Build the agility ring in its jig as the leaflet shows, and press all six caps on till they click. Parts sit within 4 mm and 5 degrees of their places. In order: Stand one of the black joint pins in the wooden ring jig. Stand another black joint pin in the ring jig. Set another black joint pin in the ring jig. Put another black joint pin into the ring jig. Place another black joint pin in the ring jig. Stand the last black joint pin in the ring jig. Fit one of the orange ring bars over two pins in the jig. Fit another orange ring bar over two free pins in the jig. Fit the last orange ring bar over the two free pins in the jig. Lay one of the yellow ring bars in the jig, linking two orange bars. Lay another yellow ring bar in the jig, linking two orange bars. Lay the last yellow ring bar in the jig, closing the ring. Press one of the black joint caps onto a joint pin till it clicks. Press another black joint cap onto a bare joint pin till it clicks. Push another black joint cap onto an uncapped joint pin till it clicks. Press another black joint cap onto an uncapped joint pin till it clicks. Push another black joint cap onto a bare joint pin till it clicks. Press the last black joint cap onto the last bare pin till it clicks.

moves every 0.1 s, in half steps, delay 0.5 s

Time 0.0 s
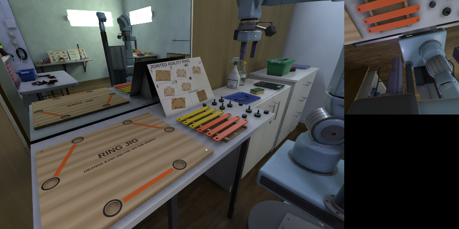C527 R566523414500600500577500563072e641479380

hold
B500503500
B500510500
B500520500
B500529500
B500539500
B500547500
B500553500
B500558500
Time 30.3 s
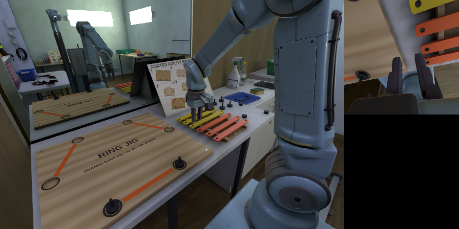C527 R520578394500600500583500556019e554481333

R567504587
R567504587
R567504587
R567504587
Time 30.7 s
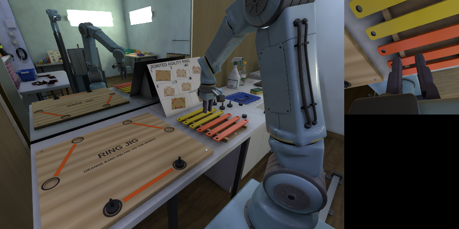C527 R537579416500600500583500556019e547485346

R567506587
R567506587502498501500
R569508588
R569512588e523554579
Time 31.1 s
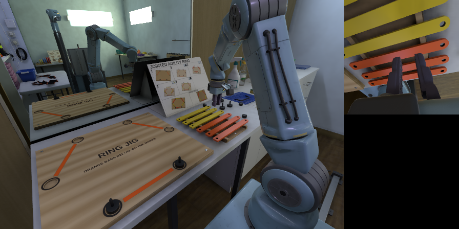C527 R552580435500600500583500556019e546492362

R564516584
R556518574
R549516560
R534514543
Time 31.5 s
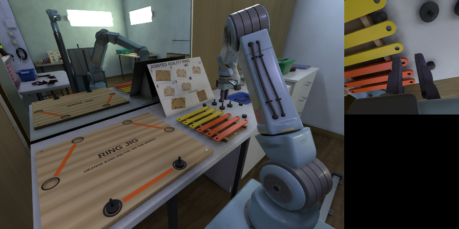C527 R567581454500600500582500557019e551501379

R518508525
hold
R502500501
hold
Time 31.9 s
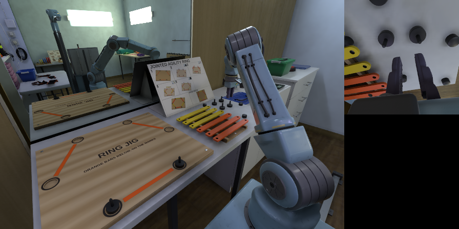C527 R580585470500600500582500557019e557513394

R500500500
R499508497
R496522494
R496534494
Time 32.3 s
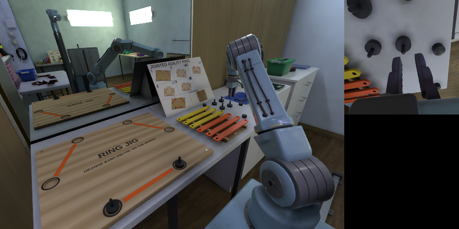C527 R582586473500600500582500557019e559515397

R497540497
R500538500
R504528502
R504516502
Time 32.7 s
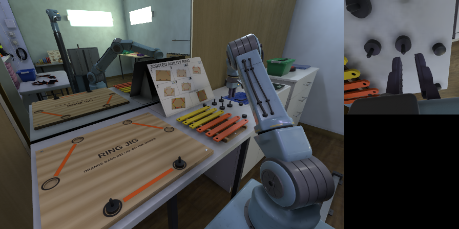C527 R582587473500600500582500557019e559515397

R502506501
hold
R500500500501500498481
hold
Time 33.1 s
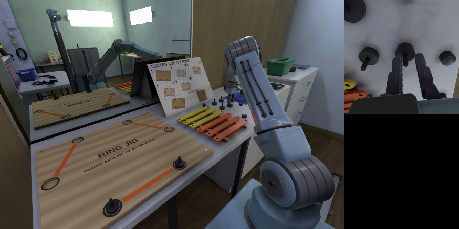C527 R582596472500600500582500557019e558518398

hold
hold
hold
hold
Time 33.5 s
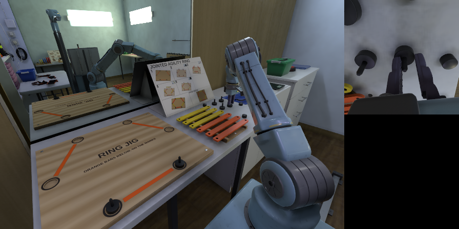C527 R582597473500600500582500557019e558518399

hold
hold
R500492500
R500482500
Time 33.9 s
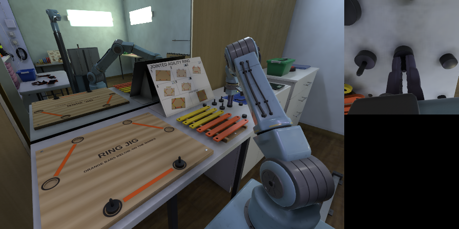C527 R582597472500600500582499557006e558518399

R502468501
R496460498
R479460483
R456460466
R435462449e457454447
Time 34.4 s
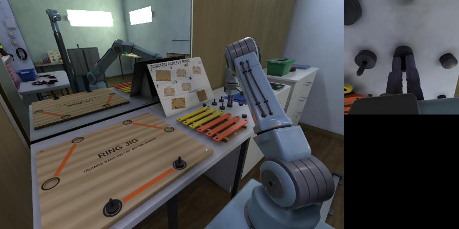C527 R582596473500600500582500557006e558518398

R422464439497502501500
R413472433
R415482434500502500500
R411490432500502500500
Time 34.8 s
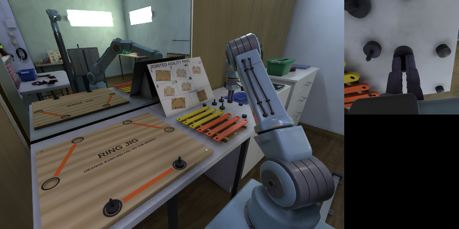C527 R579587470500600500582499557006e556511393

R411494432498502499500
R411496432498502499500
R413496433500504500500e469476439
R414496431e471480440
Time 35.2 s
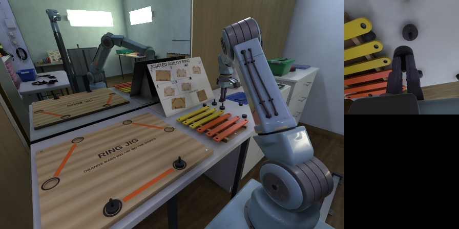C527 R564581459500600500583500556006e549504382

R411496432
R413496433498502499500
R413496433
R413498433497502501500
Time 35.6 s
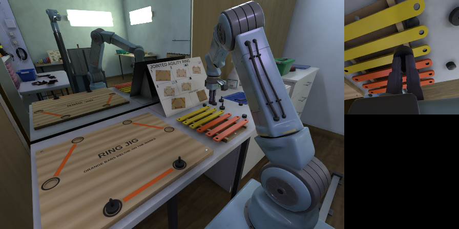C527 R542579442500600500584500555006e540495365

R413496433499502502500
R413498433500502500500
R413498433500502500500
R411500432500504500500e473500460
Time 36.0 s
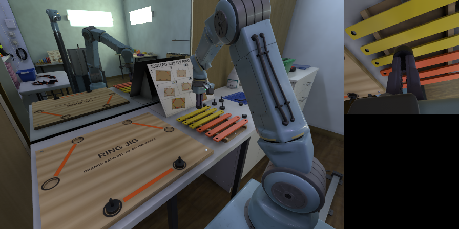C527 R523578427501600500585499553006e536491353

R413500433
R411500432498502499500
R413500433
R411502432500502500500
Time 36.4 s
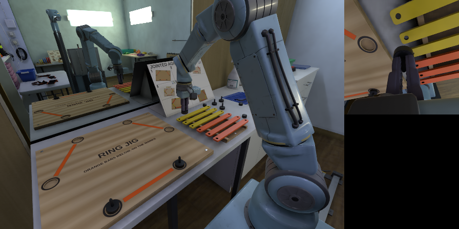C527 R507577414500600500586500552006e534490346

R411502432
R411502434500502500500
R413504433499504502500
R413506433e457522469
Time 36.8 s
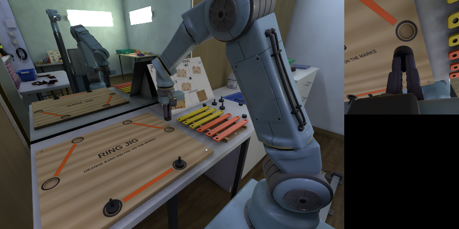C527 R485577398501600500587499549006e527490336

R411504432500502500500
R410504431500502500500
R411504432500502500500
R414504436500502500500
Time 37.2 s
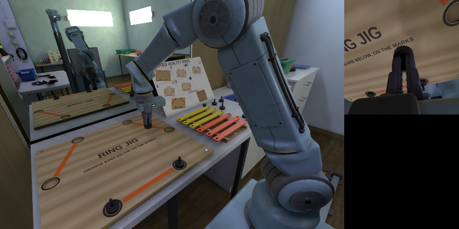C527 R468577385501600500588499548006e521492332

R411504432500502500500
R411506432499502502500
R413506435499504502500
R411510434
